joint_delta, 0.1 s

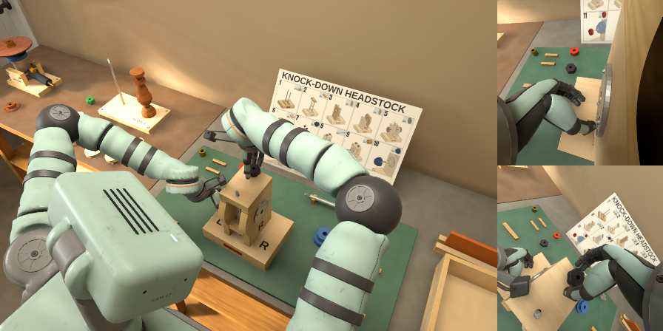R joints 124 33 -91 86 -107 86 -134, 497 51 245, -22 -3 -97, 97 13 -22, 42, tips 12 12 104, 20 66 105, 6 67 105. L joints 102 65 -104 125 -135 61 -54, 460 116 74, -4 -57 -82, -75 -52 40, 40, tips 12 -13 104, 20 -65 105, 5 -66 105. Torso joints 241. Base. Camera -18 -257 908, 58 36 -74, 50 -87 -3

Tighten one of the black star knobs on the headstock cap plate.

R500499500498500500499490t500505500i500495500m500495500 L496494500495501499503509t504503501i500500500m500488502 B500500500
